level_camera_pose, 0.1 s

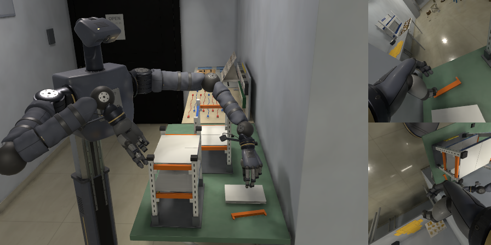R -152 467 911, 58 51 -64, 8 75 66, 40, tips 15 19 124, 24 74 125, 6 74 126, -10 40 66, -21 39 60. L 235 740 1208, -3 100 -7, -12 7 99, 39, tips 15 -20 124, 24 -74 125, 7 -74 125, -10 -40 66, -22 -39 60. Base. Camera 903, -1 36 93, 100 4 0
R462617478558551436508575566040t500500500i500500500m500500500r500500500l500500500 L559685552497600493488507599039t500500500i500500500m500500500r500500500l500500500 B500500500

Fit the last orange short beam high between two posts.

Rm500501500r500500499 L560698551499600497487502599039r500500499l500499500
